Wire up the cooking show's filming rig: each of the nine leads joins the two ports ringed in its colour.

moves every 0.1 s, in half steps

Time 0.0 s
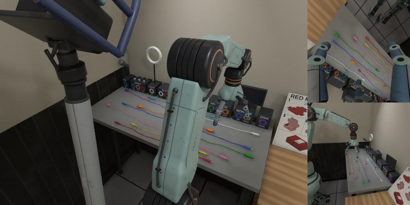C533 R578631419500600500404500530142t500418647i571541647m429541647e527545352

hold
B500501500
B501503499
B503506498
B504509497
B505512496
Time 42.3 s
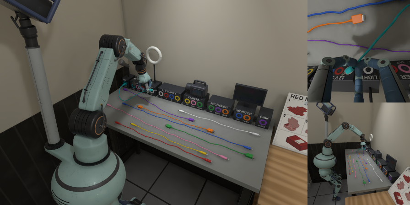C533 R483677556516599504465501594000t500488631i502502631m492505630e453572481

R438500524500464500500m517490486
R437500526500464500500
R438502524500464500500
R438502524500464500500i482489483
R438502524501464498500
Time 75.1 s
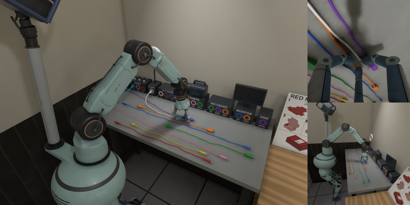C533 R544696495514599492599485498021t500481633i516509632m484509632e484575462

R498516499
R500514500
R502510501
R502510501
R502510501
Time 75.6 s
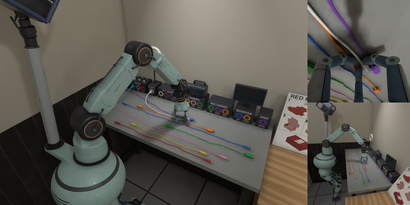C533 R544698495514599493599486498020t500482630i516509632m484509632e485576463

Rt500499502
Rt500499503
Rt500498504i500500501
Rt500499503i496498500m504498500
Rt500497502
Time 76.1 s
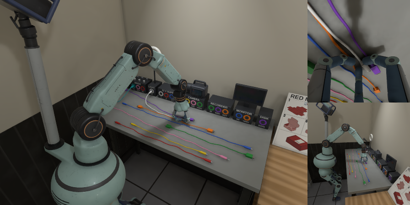C533 R544698495514599493599486498018t500483631i515509633m486508633e485576463

Ri496497500m504497500
Ri496497500m504497500
Ri496497500m504497500
Rt500500502i497498498m503499498
Rt500509497i486493489m514493488
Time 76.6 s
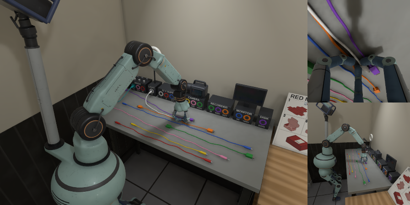C533 R544698495514599493599486498013t500482630i512506633m489505633e485576463

Rt500518490i476487476m524487475
Rt500523484i471484466m530485465
Rt500518487i472484468m528490471
Rt500518487i473484469
Rt500518486i473484469m529489471
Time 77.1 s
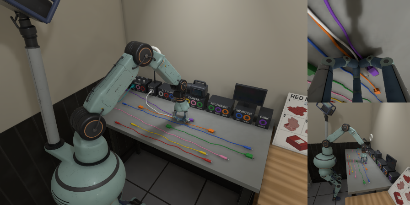C533 R544699496514599493599485498002t500490629i507504630m492498629e485577463

Rt500519485i472483468m530489469
R501498498t500520484i471483466m530489468
R501490498t500520483m531489467
R501480498t500521482i470483464m531489466
R500468500t500520483i471483466m530490468
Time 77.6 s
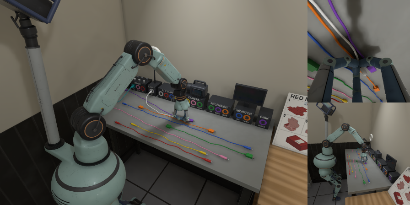C533 R544696495514599493599485498000t500492630i507505632m492497631e484575463

R502450501t500520482i471482465m531489467
R500436500t500520481i470482463m531489465
R500434500t500521480m532489464
R500442500i470481461m532489463
R500456500t500522480
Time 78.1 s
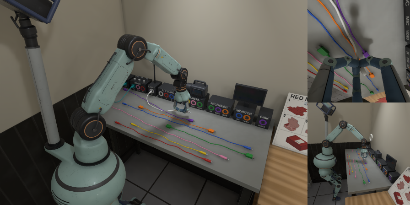C533 R544680495515599493599485498000t500492631i506505633m492497631e479568458

R500472500
R502482501t500522479
R500490500i469481460m533489462
R500496500
Rt500519482i471482466m531490468
Rt500517486i474484472m528491474
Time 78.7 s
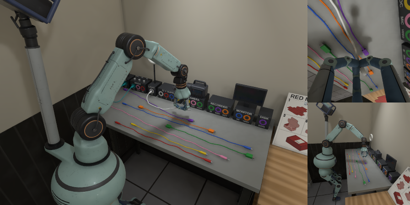C533 R544676495514599492599485498000t500492631i506505633m492497632e478566457

Rt500516486i475484473m527492475
hold
hold
R510498497t500517486
R520496492
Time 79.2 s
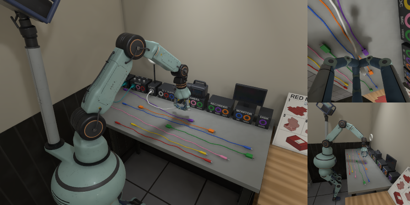C533 R545676495515599492599485498000t500492632i506505633m492497632e478566457

R537494487
R549494483
R557506482
R553522481
R533546489
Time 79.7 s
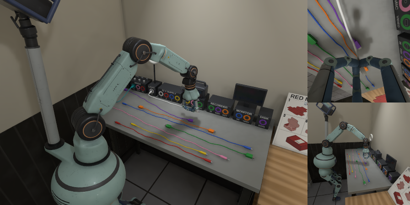C533 R557677491514599492599486498000t500492632i506505634m492497632e485571456

R512562497501500498500
R501564498t500519483i472483468m530491470
R500562497t500521480i470482463m532489465
R501546498t500523478i469481459m533489461
R500532500
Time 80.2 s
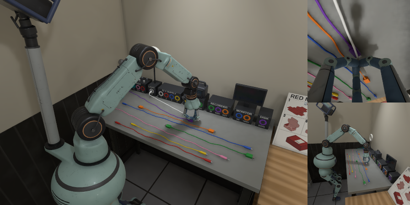C533 R559693491514599493599485498000t500492632i506505634m492497632e491579459

R498524499
R500520497
R501514498
R501514498
hold
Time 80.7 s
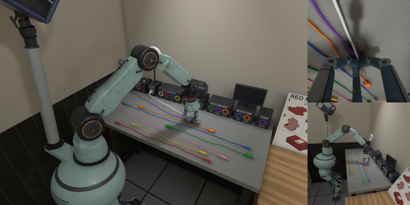C533 R559696491515599493599485498000t500492632i506505633m492497632e492581460

hold
Rt500520481i471482464m530488466
Rt500509490i483489481m517495483
Rt500495499i502500496m498505497
Rt500490502i510505500m490509501
Rt500489503i511505500m491509502
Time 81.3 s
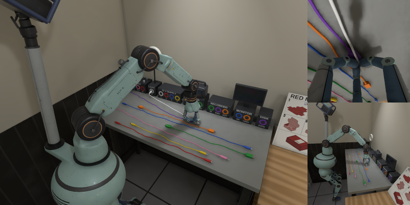C533 R559696491515599493599485498008t500489628i511507632m488502631e492581460

R498510499t500488505i510505501m493507503
Rt500488506i505503500m498506501
Rt500488507i500500501
R497504500500502500500t500489508m501503500
R497496500500506500500t500489509i498499500
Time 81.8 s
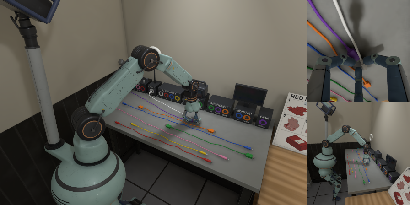C533 R559696491514599494599485497021t500482630i517510633m484509633e492581460

R496484499500512500500t500490509
R496470499500514500500
R500456497500512500500t500497503
R502448494t500506497
R503454492500502500500t500508495
